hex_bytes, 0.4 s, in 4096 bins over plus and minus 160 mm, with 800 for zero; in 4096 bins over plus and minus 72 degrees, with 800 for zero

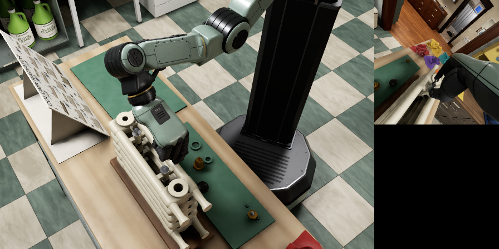R -46 828 547, -6 99 -9, 72 -2 -69, 17, tips 20 31 149, 20 80 150, 8 53 76, -14 51 68. Base. Camera 1126, 0 79 61, 100 0 0

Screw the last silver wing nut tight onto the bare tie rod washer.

7447FA8927FE80B78EFC5800800800800800800800800800800800800800800800
